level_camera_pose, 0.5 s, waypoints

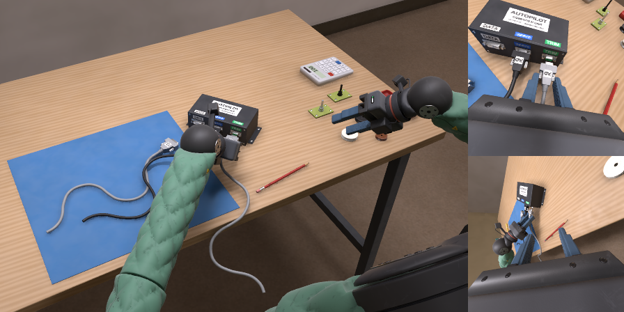R 276 788 965, -71 62 32, 69 70 18, 50. L 5 913 1020, 29 65 70, 92 0 -38, 29. Camera 948, 2 68 73, 100 -2 0
R569697491429562532569570518050 L501728505529565570592500462029

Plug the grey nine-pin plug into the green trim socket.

L501729505529565570592500461000
